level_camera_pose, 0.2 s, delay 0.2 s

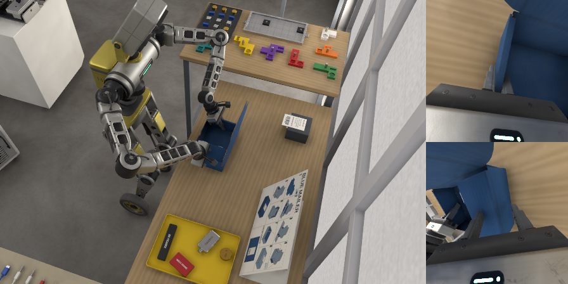R 8 1494 952, 27 88 39, -32 46 -83, 61. L 98 1552 1178, 47 87 -18, -35 0 -94, 9. Base. Camera 1579, 2 82 57, 100 -3 0
R502873488527588539468546417061 L525888545547587482465500406009 B500500500

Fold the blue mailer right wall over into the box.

R503880492542590507466523409050 L525889545547587483465500406000
